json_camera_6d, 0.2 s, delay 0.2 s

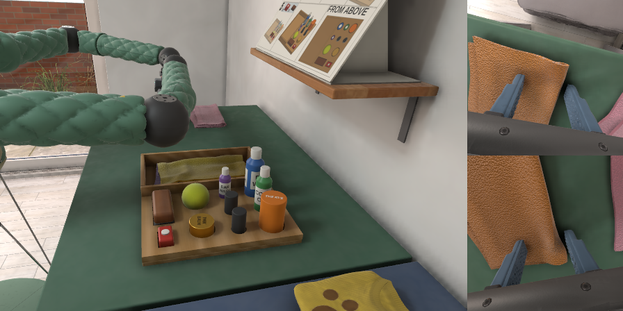R -239 -129 1244, -14 90 41, 96 2 29, 52. L -288 -206 1396, -14 90 41, 96 2 29, 55. Base. Camera 460, 4 -90 -44
{"right": {"position": [-0.239, -0.129, 1.244], "rotation": [-0.259, -0.437, 0.862, 0.955, 0.015, 0.295], "gripper": 0.052}, "left": {"position": [-0.288, -0.206, 1.396], "rotation": [-0.253, -0.431, 0.866, 0.958, 0.015, 0.287], "gripper": 0.055}, "base": [0.000, 0.000, 0.000]}

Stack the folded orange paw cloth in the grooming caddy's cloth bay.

{"right": {"position": [-0.240, -0.126, 1.245], "rotation": [-0.259, -0.436, 0.862, 0.956, 0.015, 0.295], "gripper": 0.052}, "left": {"position": [-0.288, -0.203, 1.398], "rotation": [-0.253, -0.430, 0.866, 0.958, 0.015, 0.288], "gripper": 0.055}, "base": [0.000, 0.000, 0.000]}
